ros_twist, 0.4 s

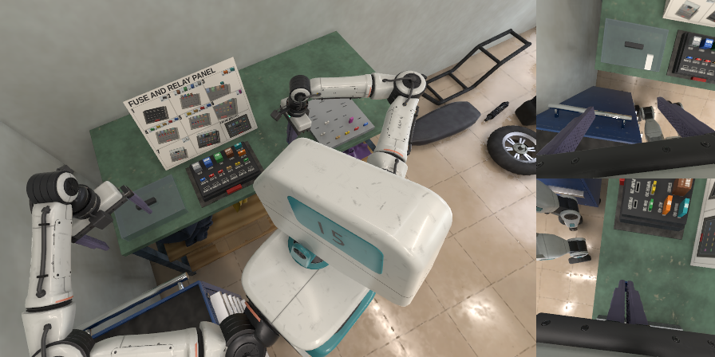R 408 -309 937, 3 9 -100, 95 -32 0, 4. L 468 283 1117, 0 0 -100, 0 -100 0, 128. Base. Camera 25 133 1822, 34 -27 -90, -71 -70 -5

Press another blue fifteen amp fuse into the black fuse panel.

right_twist: {linear: {x: 0.072, y: 0.221, z: -0.001}, angular: {x: 0.00, y: 0.00, z: 0.00}}
right_gripper: {position: 0.000}
left_twist: {linear: {x: 0.000, y: 0.000, z: 0.000}, angular: {x: 0.00, y: 0.00, z: 0.00}}
left_gripper: {position: 0.128}
cmd_vel: {linear: {x: 0.000, y: 0.000}, angular: {z: 0.000}}
